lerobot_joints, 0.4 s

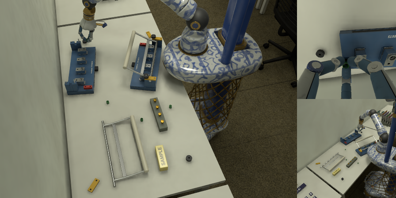R joints 30 51 2 78 3 40 -78, 602 -280 103, 20 -4 -98, 67 73 11, 9, tips 0 -12 146, 9 5 146, -12 6 146. Torso joints 574. Base. Camera 575 1054 1158, -15 -60 -78, -97 25 0
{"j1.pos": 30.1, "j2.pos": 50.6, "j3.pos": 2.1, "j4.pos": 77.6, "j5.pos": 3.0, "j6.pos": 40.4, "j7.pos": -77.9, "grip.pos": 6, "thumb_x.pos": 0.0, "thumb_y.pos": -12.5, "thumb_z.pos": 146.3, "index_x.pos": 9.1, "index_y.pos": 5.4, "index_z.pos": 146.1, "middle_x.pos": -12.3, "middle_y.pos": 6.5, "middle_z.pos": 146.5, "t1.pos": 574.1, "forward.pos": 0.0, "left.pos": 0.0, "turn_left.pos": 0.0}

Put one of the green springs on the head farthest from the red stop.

{"j1.pos": 27.1, "j2.pos": 50.5, "j3.pos": 3.6, "j4.pos": 79.2, "j5.pos": 2.4, "j6.pos": 35.4, "j7.pos": -77.7, "grip.pos": 0, "thumb_x.pos": 0.0, "thumb_y.pos": -4.9, "thumb_z.pos": 142.5, "index_x.pos": -0.8, "index_y.pos": -0.1, "index_z.pos": 139.8, "middle_x.pos": -1.8, "middle_y.pos": 0.5, "middle_z.pos": 140.7, "t1.pos": 574.1, "forward.pos": 0.0, "left.pos": 0.1, "turn_left.pos": 0.0}
